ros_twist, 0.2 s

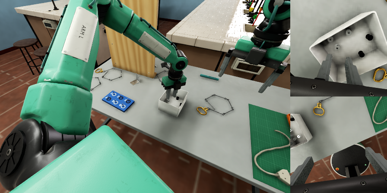R 573 71 335, 0 0 -100, 0 -100 0, 110. L 582 312 102, -1 0 -100, 89 -46 0, 28. Camera 115 59 590, 52 50 -70, 69 -72 0

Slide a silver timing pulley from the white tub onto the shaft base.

right_twist: {linear: {x: 0.000, y: 0.000, z: 0.000}, angular: {x: 0.00, y: 0.00, z: 0.00}}
right_gripper: {position: 0.110}
left_twist: {linear: {x: -0.022, y: 0.006, z: -0.143}, angular: {x: 0.00, y: 0.00, z: 0.06}}
left_gripper: {position: 0.028}
